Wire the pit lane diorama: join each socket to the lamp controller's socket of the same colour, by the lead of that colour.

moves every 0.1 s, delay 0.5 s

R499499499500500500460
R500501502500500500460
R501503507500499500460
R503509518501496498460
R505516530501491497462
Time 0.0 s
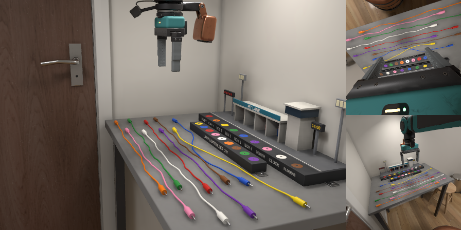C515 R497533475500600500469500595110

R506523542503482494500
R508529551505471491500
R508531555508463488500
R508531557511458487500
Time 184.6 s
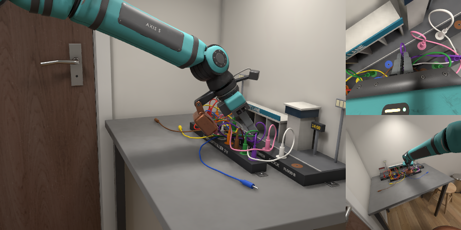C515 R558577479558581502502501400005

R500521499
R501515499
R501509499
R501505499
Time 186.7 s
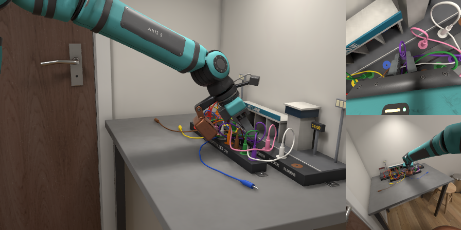C515 R558581479557582502503500400016

hold
R500497500
R499495500
R499491500
R499488500
R499487500
R499488500
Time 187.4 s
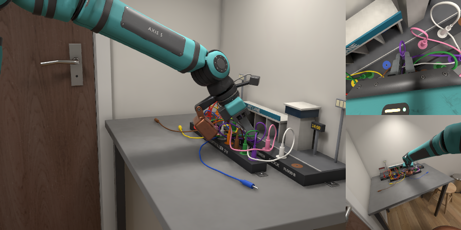C515 R558581479557582501502500400010

hold
hold
hold
hold
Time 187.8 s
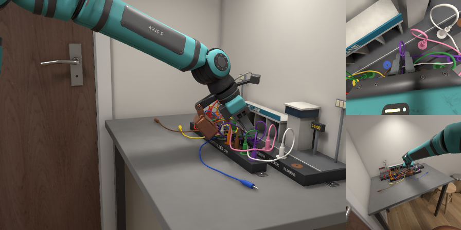C515 R558579479557582501502500400010

R497499505500503500500
R494499511500506500500
R492499519500508500500
R491498523500508500500
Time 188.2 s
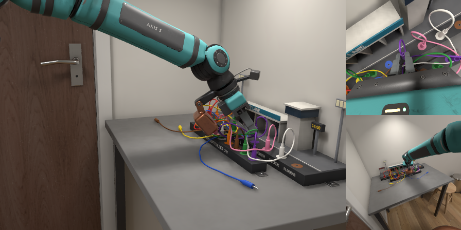C515 R558577479557582502503500400010

R491498525500508500500
R493498522500507500500
R496499515500505500500
R499499504500504500500
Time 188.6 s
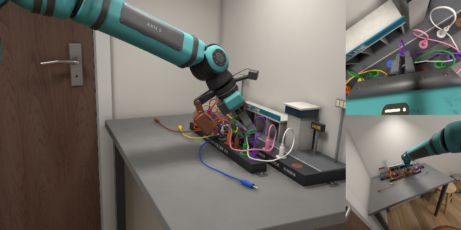C515 R557577481557582499499500400010

R503499492
R505498482
R507499476
R507499476
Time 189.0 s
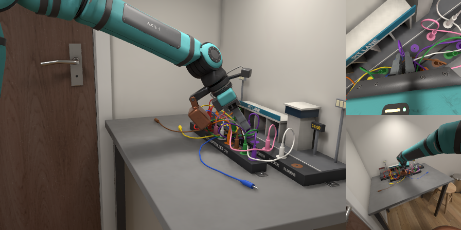C515 R555577489557582494490500401010

R506499478
R504499483
R502498488
hold
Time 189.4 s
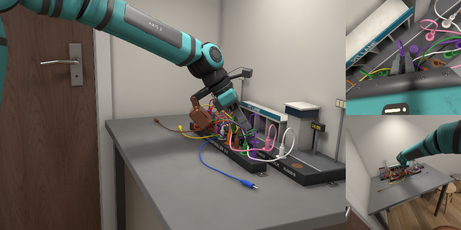C515 R556577486557582493487500401010

hold
hold
hold
R500500500
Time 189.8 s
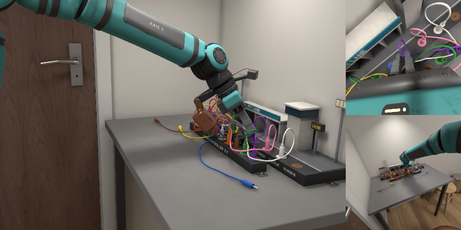C515 R558577480557582493487500401010

R500501499
R500506499
R499510499
R499513499
R499514500
R499514500
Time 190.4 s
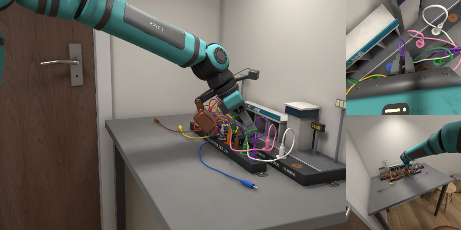C515 R558577479557582493487500401010

R500513500
R500511500
R500508500
R500504500
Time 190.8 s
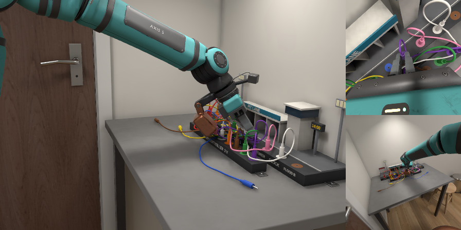C515 R558580479557582493487500401010

R500499500
R500498500
hold
hold
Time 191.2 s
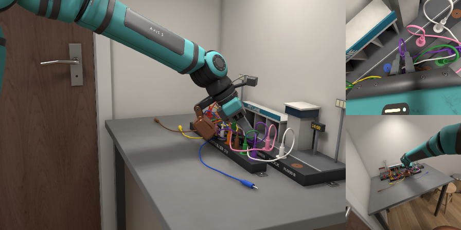C515 R558582479558581493487500401010

R499498499
hold
hold
hold
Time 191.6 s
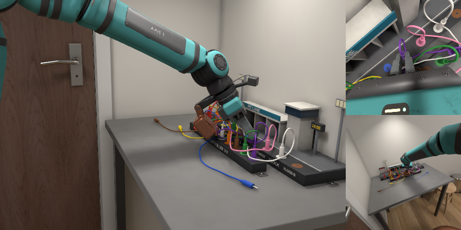C515 R558581479557582492487500401010

R499498500500500500510
hold
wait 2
R499499499
R496495500
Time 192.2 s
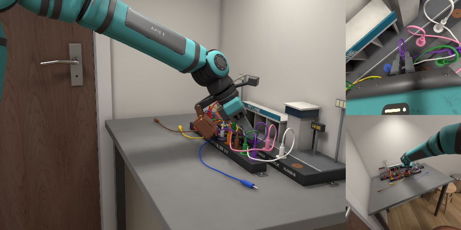C515 R558581479557582493487500401010

R492488501500500499500
R483475502
R474462503
R465449505500501500500
R457442507501502502500
R451445517502507507500
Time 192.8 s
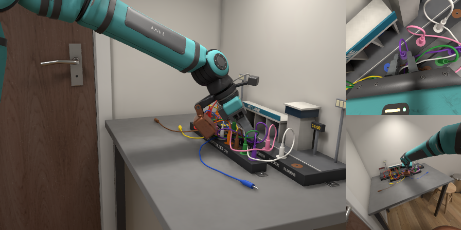C515 R558581479557582493487500401020

R447453529503512513500
R446470543505519520500
R447484554507524525500
R448495560510527528500
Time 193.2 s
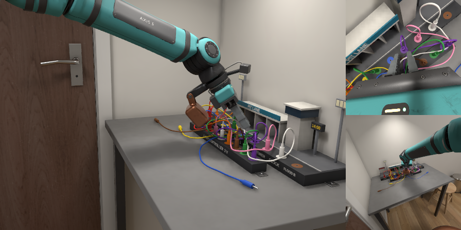C515 R551571480557582493487500401020

R449501563513528529500
R449503564516529529500
R450504564519529528500
R451504564521529526500
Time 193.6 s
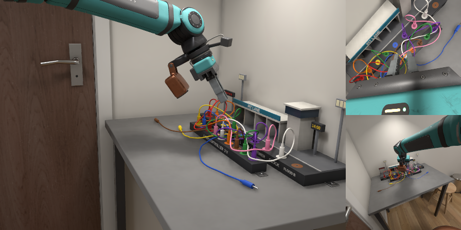C515 R535555488547588489476501403020

R451503564523529525500
R452505564525529522500
R453508563527530520500
R456519559528528518500
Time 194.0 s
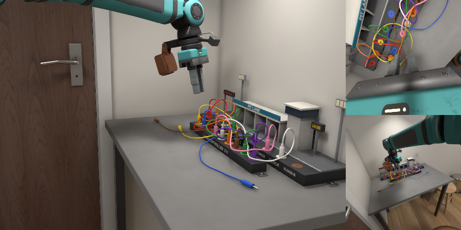C515 R518555508514599492447501415020

R460532553528526515500
R470545540523520512500
R481552526518514508500
R490548513
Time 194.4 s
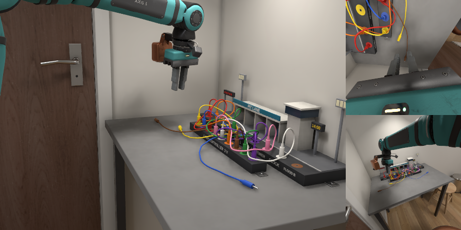C515 R502556529488598516423501437020

R496537505506504502500
R498522501
hold
hold
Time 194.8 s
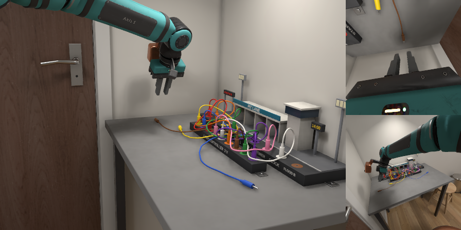C515 R489565547481586548408501462020

hold
hold
hold
hold
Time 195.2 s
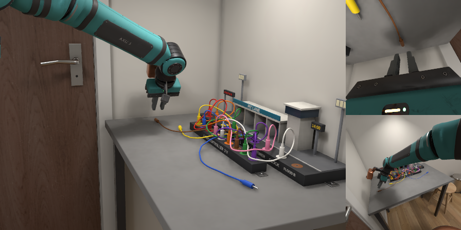C515 R487579550481580557405500468020

hold
R500498498
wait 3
R499502501504500501500
R498506503509499503500
R497516505517498506500
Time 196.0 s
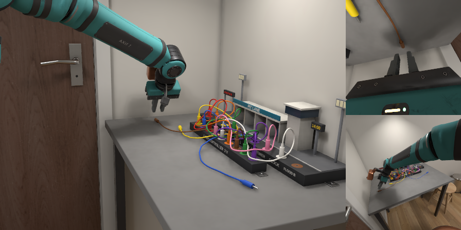C515 R487580550481580557405500468020

R497522506523498508500
R498523505522499507500
R499520503517500505500
R500512500510500503500
R499505499504500501480
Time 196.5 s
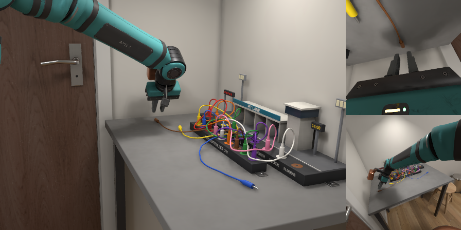C515 R486580551480578560405500468020

hold
R499499499500500500500
hold
R500499499
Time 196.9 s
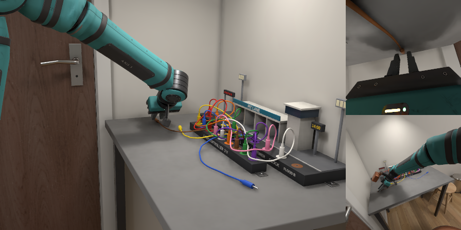C515 R486588553473561575406500466020

hold
R500498499
R500494497
R501486494
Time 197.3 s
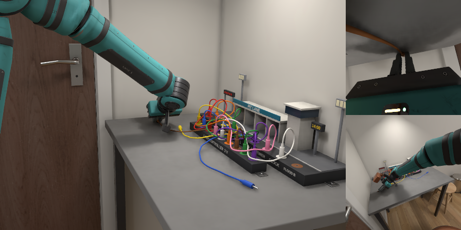C515 R486589553473557577406500466010

R503472489499500499500
R505458483497500499500
R507444478491499497500
R508436474485497495500
R510432471480492491500
R513433468476487489500
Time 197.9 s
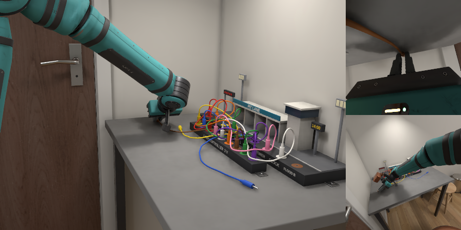C515 R486588552473557577406500466010

R518436464473482486500
R523440461472478485500
R529446456473475483500
R534451453474474481500
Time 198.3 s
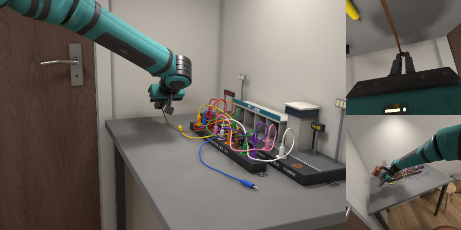C515 R488573546473564572406500465010

R538458449476473479500
R541463448477473478500
R544468445479472476500
R545472443480472475500
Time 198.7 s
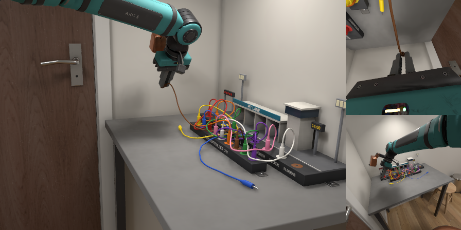C515 R493552535474585547414501449010

R545478440483472473500
R545483438485473472500
R545488436488474472500
R544492436491476475500
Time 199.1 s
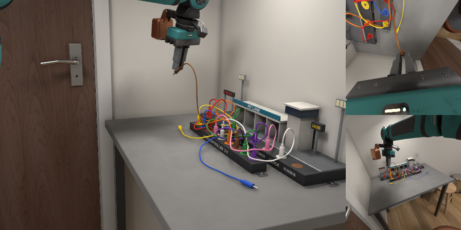C515 R505538520486598515433502426010

R540496440494481481500
R535499446496487487500
R526500459
R518500471499496496500
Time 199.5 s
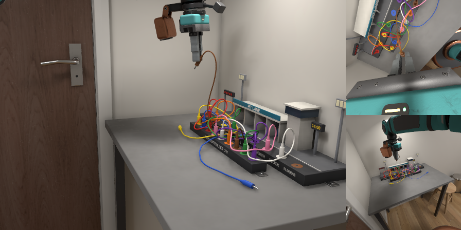C515 R520530501513599495459501409010

R510500484
hold
hold
R499500499
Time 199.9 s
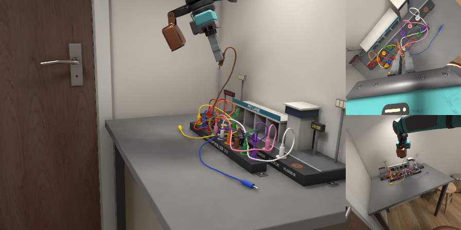C515 R534528482537593494481501402010

hold
hold
hold
R499499500
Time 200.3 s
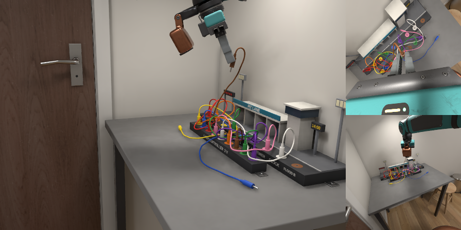C515 R538528475540591494484501401010

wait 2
R502501496
R505504491
R512509481500499500500
R519513473500498500500
R525518464499497500500
R528520460499496500500
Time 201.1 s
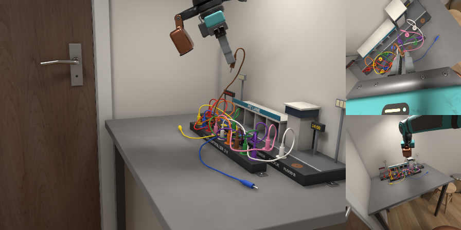C515 R538528475540591494484501401010

R529522458
R528523458500497499500
R527524460500497499500
R526524463500497500500
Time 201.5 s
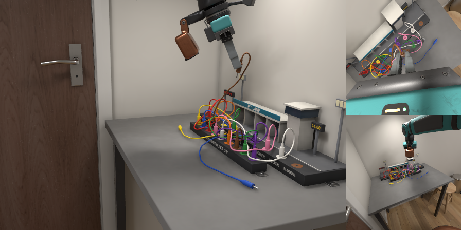C515 R543532469540591495486501401010

R524524466500497500500
R522523468500497500500
R520522470
R519521472500498500500
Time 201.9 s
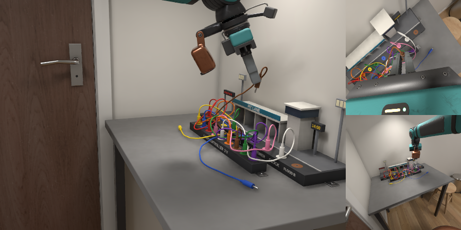C515 R553540455540591496490500401010

R515517478500498500500
R511512483
R506506491
hold
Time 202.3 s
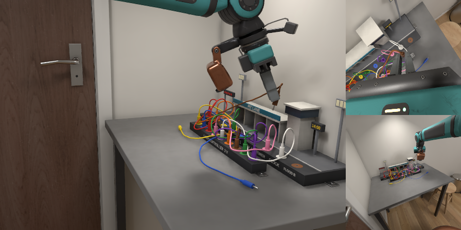C515 R561548444540591498493500400010

R500500499
hold
hold
hold
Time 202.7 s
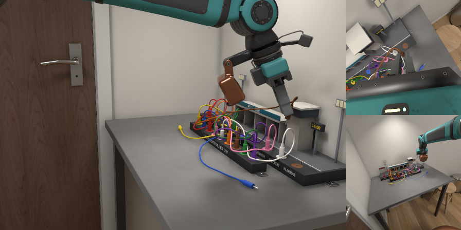C515 R566553437540591499495500400010

R501501500499500498500
R504503500499500495500
R509507500499500491500
R514512499500500487500
R515526499500500486500
R514539499500500487500
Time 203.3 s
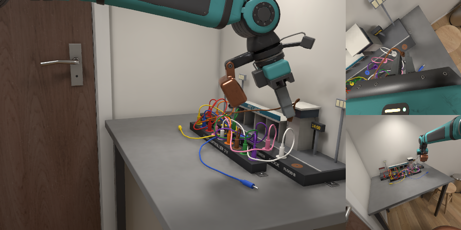C515 R566554437540591498495500400010

R509549499
R504551500
R500543500
R499533500
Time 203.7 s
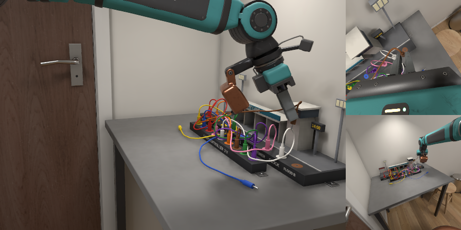C515 R569556437547588498495500400010

R498523500
R499518500
R499515500
R499514500
